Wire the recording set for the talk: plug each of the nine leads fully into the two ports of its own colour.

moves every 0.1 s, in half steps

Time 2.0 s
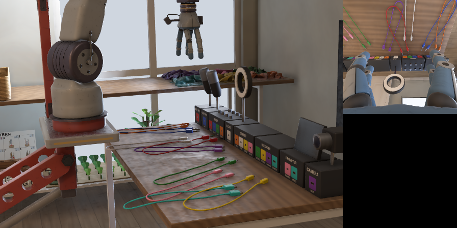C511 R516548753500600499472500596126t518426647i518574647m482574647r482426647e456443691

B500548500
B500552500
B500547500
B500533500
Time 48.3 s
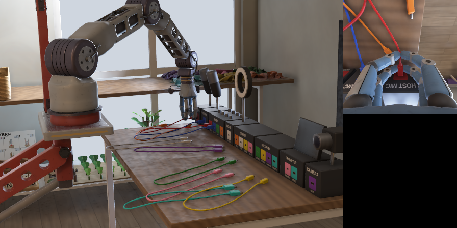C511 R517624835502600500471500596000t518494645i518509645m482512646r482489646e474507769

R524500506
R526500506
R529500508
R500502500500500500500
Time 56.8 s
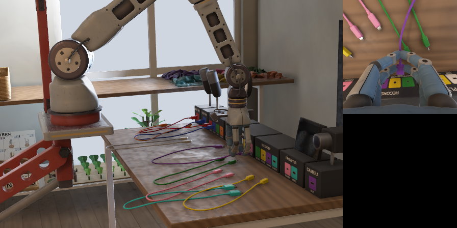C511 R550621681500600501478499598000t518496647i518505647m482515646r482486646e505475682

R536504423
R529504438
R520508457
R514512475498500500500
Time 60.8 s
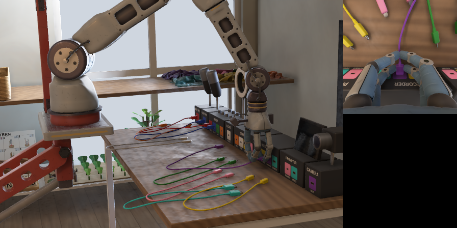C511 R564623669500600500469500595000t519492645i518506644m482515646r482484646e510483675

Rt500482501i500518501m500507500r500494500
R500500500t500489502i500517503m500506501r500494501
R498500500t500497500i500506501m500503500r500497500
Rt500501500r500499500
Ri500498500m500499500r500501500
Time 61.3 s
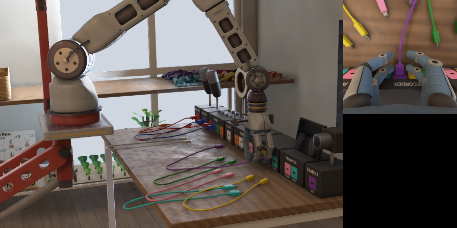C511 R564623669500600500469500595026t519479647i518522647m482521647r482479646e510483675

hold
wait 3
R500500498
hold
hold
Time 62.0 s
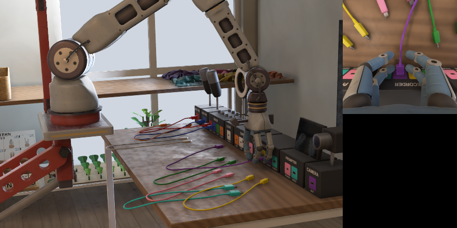C511 R564623669500600500469500595025t519479647i518521647m482520647r482479647e510483675

hold
R492486497
R482470495
R471450492500504498500
R467444491500506498500
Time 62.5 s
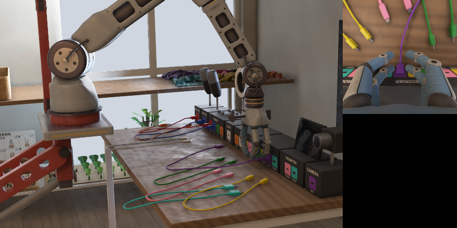C511 R562620668500600500469500595025t519479647i518521647m482520647r482479647e506478674

R467444491
R473456492500502500500
R484474495
R494490498
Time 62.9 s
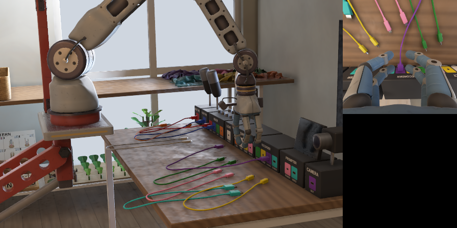C511 R556609666501600500472500596025t519479647i518521647m482520647r482479647e499469674

hold
hold
Rt500497501i500502501m500503501r500498501
Rt500485504i500515504m500515504r500485504
Rt500468504i500534504m500534504r500466504
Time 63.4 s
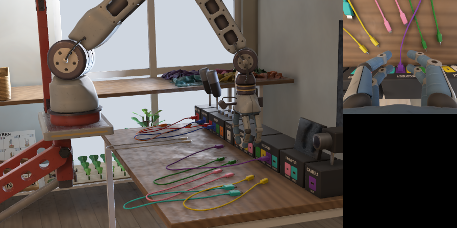C511 R556609666501600500472500596041t519471649i518528649m482528649r482472649e499469674

Rt500458501i500546500m500546500r500454500
Rt500463497i500540496m500540496r500460496
Rt500477496m500525495r500475495
Rt500488497
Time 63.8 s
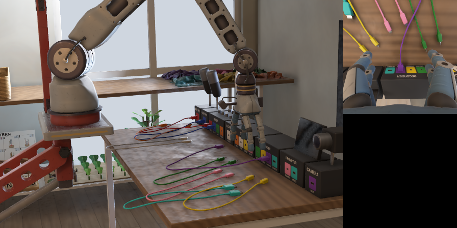C511 R556609666501600500472500596126t519429648i518572647m482572647r482428647e499469674

hold
Rt500498499
R495500508t500511500i500497500m500497500r500503500
R486500523t500513500i500493500m500493500r500507500
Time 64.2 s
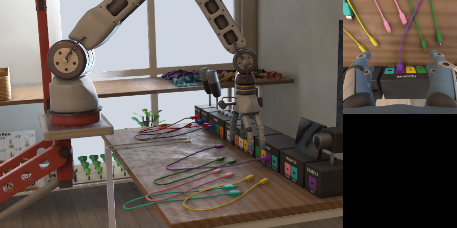C511 R555609667501600500472500596124t519432647i518572647m482572647r482428647e499469674

R476502546t500512500i500490500m500490500r500510500
R464504567t500507500i500490500m500490500r500510500
R455504585t500505500i500490500m500490500r500510500
R448504594500502500500t500504500i500489500m500489500r500511500
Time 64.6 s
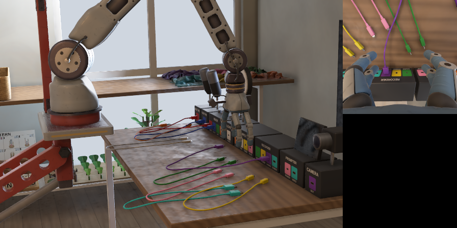C511 R548610681501600500472500596101t519442647i518559647m482559647r482440647e497466681

R446504600t500504500i500489500m500489500r500511500
R444504602t500505500i500489500m500489500r500511500
R444504602t500506499i500489498m500489499r500511499
R444506602502502500500t500507499i500489493m500489494r500511494
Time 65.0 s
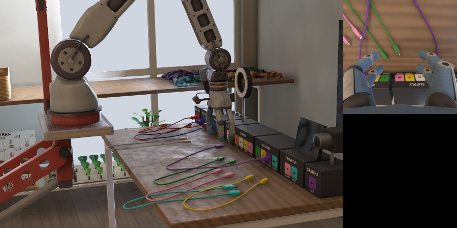C511 R537611702501600500473501596081t519449647i518546646m482546646r482454646e493463694

R446504602t500507500i500489490m500489490r500511490
R446504602t500508498i500489487m500489487r500511487
R443504604500502502500t500508494i500490489m500490488r500510488
R443506604t500509491i500490493m500490493r500510493
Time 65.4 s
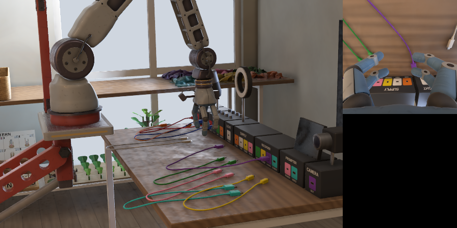C511 R525611722501600499475501597056t518459643i518531632m482531632r482468632e488462707

R444506602t500509488i500490497m500490497r500510497
R446504602502502500500t500509489i500494499m500493499r500510499
R446504602t500510493i500495500m500495500r500505500
R446508602t500508497i500495500m500495500r500505500
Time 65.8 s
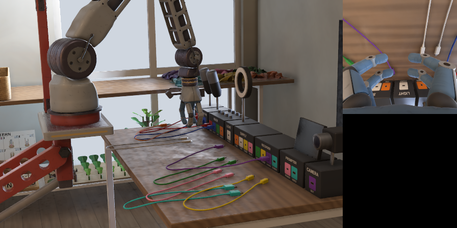C511 R514612743501600499476501597037t518471631i518524630m482523631r482478631e482462721

R448520594t500507499
R457538579t500505500
R469554556t500506500m500498500
R483560531t500504499i500495498m500494498r500505498
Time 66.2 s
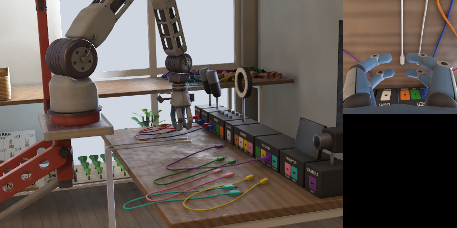C511 R506621757501600499476501597026t518478631i518520630m482520631r482480631e479468734

R493552511t500500499i500499500m500499500r500501500
R500540502t500502500
R500524500i500502501r500498501
hold
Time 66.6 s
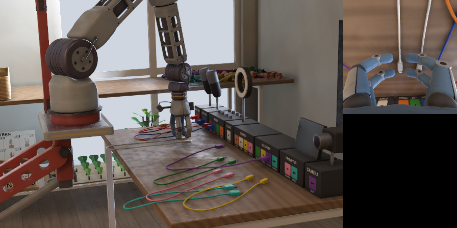C511 R506627758501600500475500597023t518480630i518519630m482519631r482481631e483474739

R500502500
hold
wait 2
R500512500
R498524500500502502500t500502500i500498500m500498500r500502500
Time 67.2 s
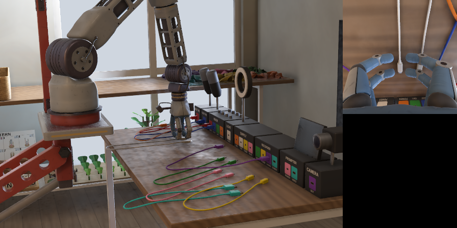C511 R506629758501600500475500597023t518481631i518519630m482519631r482481631e483475739

R498530500t500505500i500495500m500495500r500505500
R498526500t500505500
R498520500t500504500i500495500m500495500r500505500
R500512500t500503500i500495500m500495500r500505500
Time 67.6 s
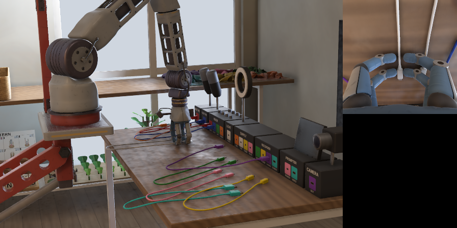C511 R506634758500600500476500597012t518486630i518514630m482514631r482486631e486479741

Rt500503500i500495500m500496500r500505500
Rt500503500m500499500r500501500
Rt500498500i500499500m500499499r500501499
Rt500506495i500489493m500486492r500513492
Rt500513490i500479484m500476483r500524483
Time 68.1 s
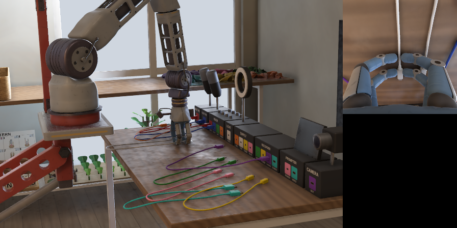C511 R506634758500600500476500597006t518488630i518510630m482513630r482487630e486480741

R500494498t500519485i500473476m500469474r500531474
R502474496t500518487i500474478m500467473r500533473
R516458481
R539456461500498500500
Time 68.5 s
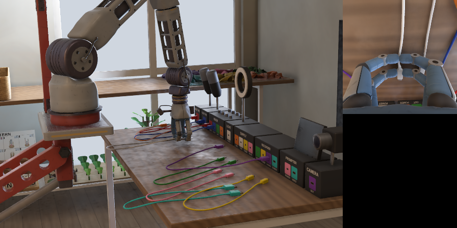C511 R507630757500600500476500597000t519492627i518506627m482511630r482487630e485476739

R559470437500498500500t500518487i500473478m500467472r500534472
R574484424500498500500i500473477m500466471r500535471
R581494414500498500500i500472477
R583498414500496500500t499518486
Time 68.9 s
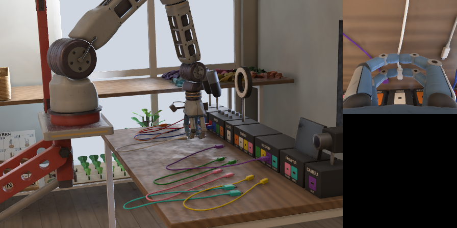C511 R521626743500600500475500597000t519493628i518505627m482511631r482488631e492473726

R579500416m500466470r500535470
R577502420498498498500
R568502429498498498500t500519485i500472475
R557504442
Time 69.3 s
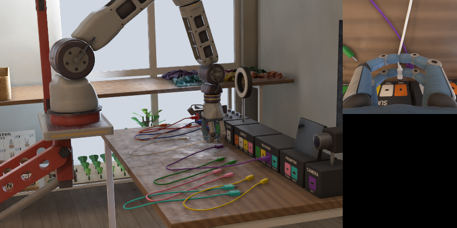C511 R536626726500600500473500596000t518493628i518505628m482511631r482488631e500476713

R544506457m500465469
R530510472r500536469
R519510486i500471474
R514506497
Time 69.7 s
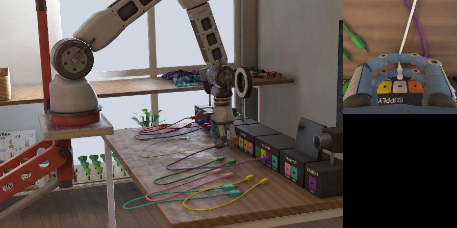C511 R543628720500600500472500596000t519493629i518506629m482511631r482488631e503478709

R512502503
R510500505t499520484
R508500503
R506500500m500464468
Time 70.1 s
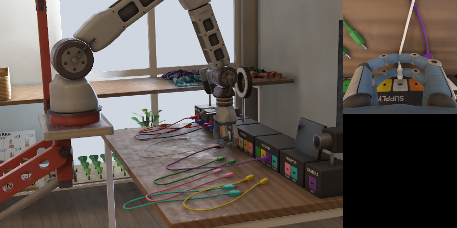C511 R544628721501600500472500596000t518493629i518505629m482512632r482488632e504479709

R504500500
Rt501520484
Rr500536468
hold
Rt500520483i500470472
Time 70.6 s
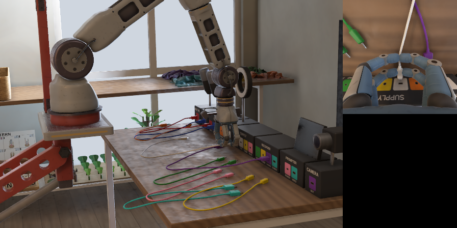C511 R545628721501600500473500596000t519493630i518506630m482511632r482488632e504479709

hold
R502500502502500498500
R504498502502500496500
R506498502502500496500
R508498503500498496500
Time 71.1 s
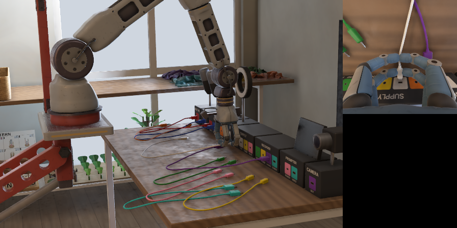C511 R546627721502600501473500596000t519493630i518506630m482511632r482488632e504479709

R510498503
R510498503500500498500
R512500503
R512500503
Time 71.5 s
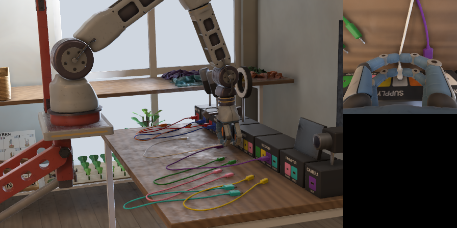C511 R548627722504600501472500596000t519493630i518506630m482511632r482488632e504479709

R514500503
R516500505
R520500506
R522498506
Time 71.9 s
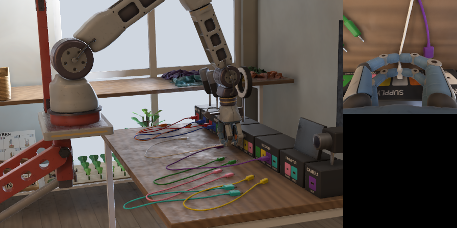C511 R549628722503600501472500596000t519493630i518506630m482510631r482488632e505480709

R525498508m500465469
R523498508
Rr500536469
R500500500500500500500
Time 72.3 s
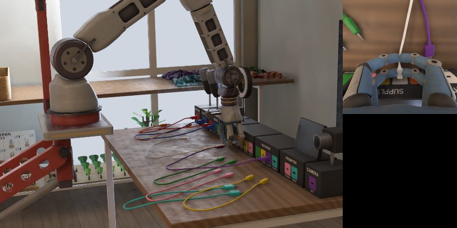C511 R550628722503600501472500596000t519493630i518506630m482510631r482489631e505481709

hold
R502500500500500500500
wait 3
R502498500m500466471r500535470
R500498500t500514488i500477481m500473480r500528479
Rt500501496i500495494m500491493r500511493
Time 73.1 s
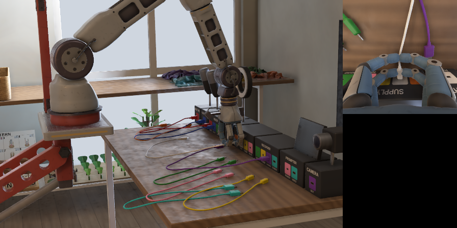C511 R549628722503600501472500596000t519493630i518506630m482510631r482489631e505480709

R502498500t500491500i500509500m500505499r500496499
Rt500490501i500512501m500507500r500494499
R500500500t500490502i500514502m500507499r500494499
R498500500t500496501i500507501m500505500r500495500
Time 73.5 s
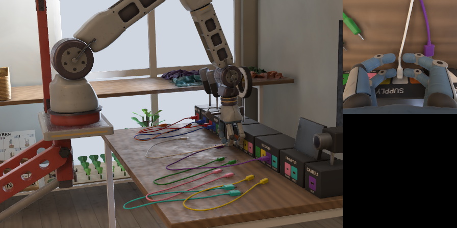C511 R550627722504600501472500596016t519483630i518515630m482516630r482484630e505480709

Ri500502500m500501500r500499500
Rt500501500i500499500
hold
hold
R490486499
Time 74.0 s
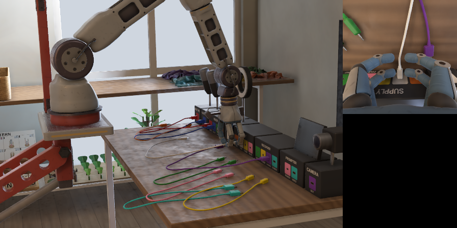C511 R549627722504600501472500596019t519483630i518517630m482517630r482483630e505480709

R476472500t500498500i500502500m500502500r500498500
R456464519
R443470539
R433480565
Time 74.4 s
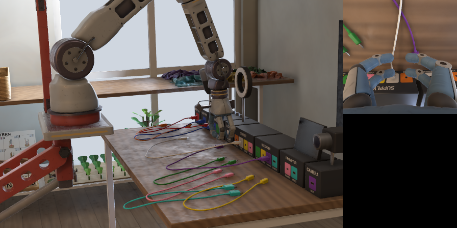C511 R540621727504600501472500596022t519481631i518519630m482519630r482481630e499474711

R430492577500500502500
R427498584
R427500586500500504500
R427500586
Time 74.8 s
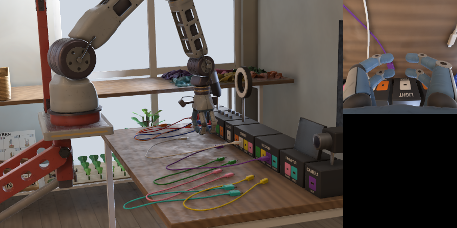C511 R525620744502600500472500596023t519481631i518519631m482519630r482481630e491471722

R429500586500502502500
R429500585500502502500
R431500585
R436504577
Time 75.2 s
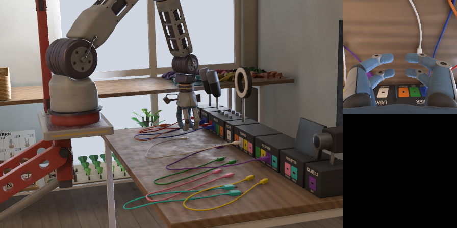C511 R513620759502600500473501596023t519481631i518519631m482519630r482481630e482470734

R442510568502500502500
R458522551
R471530536
R484532519
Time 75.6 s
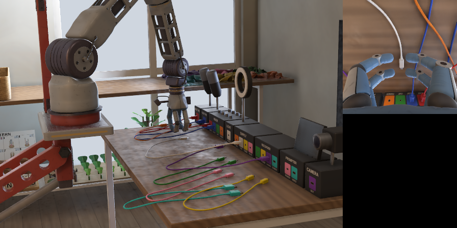C511 R504624770501600500473500596023t519481631i518519631m482519630r482481630e478473743

R493524507
R500514500
hold
hold
hold
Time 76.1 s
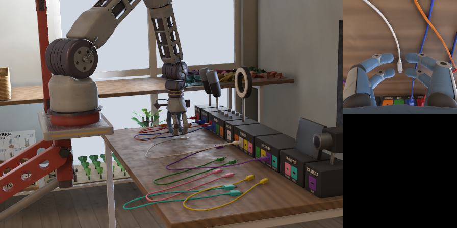C511 R503627771501600501473500596023t519481631i518519631m482519630r482481630e478476745

R500512500
R498524500500498502500t500503500i500498500m500498500r500501500
R498530500t500506500i500495500m500495500r500505500
R500528500
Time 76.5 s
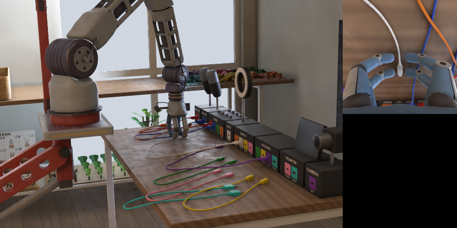C511 R503631771500600500472500596019t519483631i518518631m482518630r482482630e480479747

R500520500t500504500i500495500m500495500r500505500
R500514500t500503500i500495500m500495500r500505500
Ri500495500m500495500r500505500
Rt500503500m500500501r500500501
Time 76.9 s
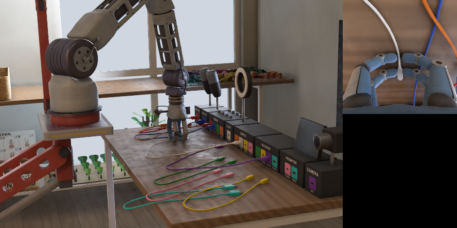C511 R503634771500600500472499596008t519488630i518512630m482513631r482487631e481481748

Rt500502498i500494497m500493497r500507497
Rt500511492i500482487m500480487r500520487
R500502500498500500500t500517487i500474479m500471478r500529478
Rt500513491i500481486m500475482r500525482
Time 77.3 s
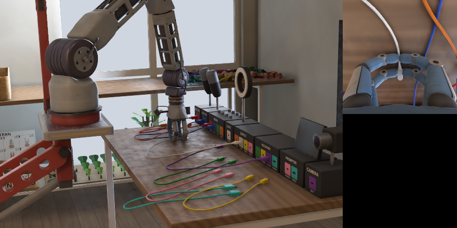C511 R503634771500600500473500596000t519491628i518506628m482512630r482488630e481481748

Rt499509495i500485491m500480487r500521488
Rt499506497i500489494m500484491r500517491
R502492500t499512492i500482487m500476484r500524484
R502474498t500519485i500473476m500467472r500533472
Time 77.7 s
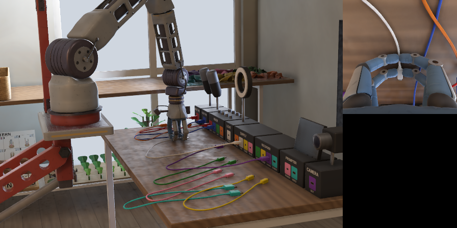C511 R503633771500600500472500596000t518492629i518506628m482512630r482488630e481481748

R517460487i500472475m500466471r500534471
R541456467t500519485
R568468449
R583482439t500520484m500466470
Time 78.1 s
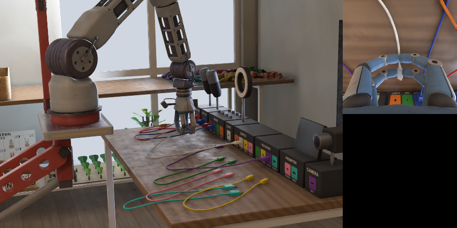C511 R512626763500600500472500596000t518492629i518506628m482511631r482488631e483475740

R587496437i500472475r500535470
R583500437
R575502444
R564504453
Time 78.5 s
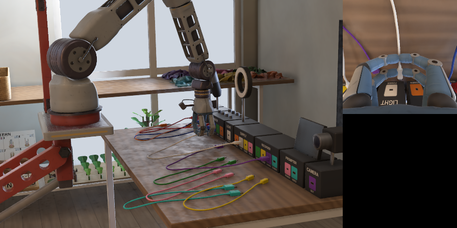C511 R527625753500600500473500596000t518492629i518506628m482512631r482488631e492477730

R547508468
R532510479
R521510490
R516506497
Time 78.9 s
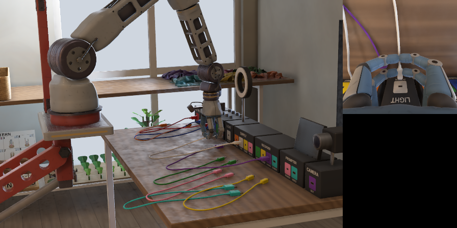C511 R534627748500600500472500596000t518492629i518506628m482512631r482488631e496480727

R512502503
R510500503
R508500503
hold
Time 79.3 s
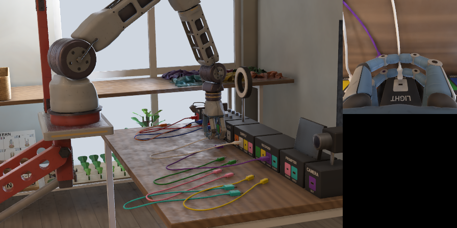C511 R537627748500600500472500596000t518492629i518506628m482512631r482488631e497481727

R504498502
hold
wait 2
R502500500500500498500
R506500500
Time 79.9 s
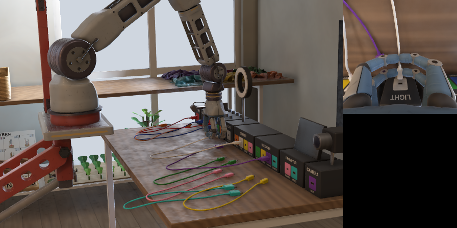C511 R537627748500600500472500596000t518492629i518506628m482512631r482488631e497481727

R508498503500500498500
R510498503500498498500
R510498503
R510500503500500498500
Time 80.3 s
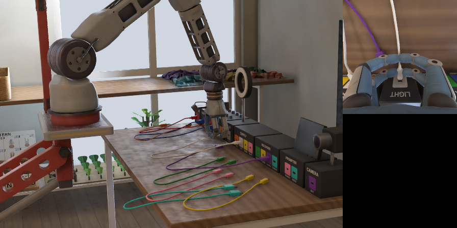C511 R539627749502600500472501596000t518492629i518506628m482512631r482488631e497481727

R510500503
R512500503
R514500503
R516500505
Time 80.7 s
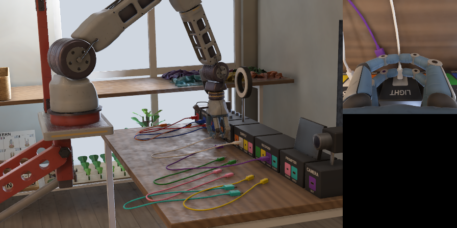C511 R540627749502600500472501596000t518492629i518506628m482512631r482488631e498482727

R518500505
R518500505
R520498506
R523498508
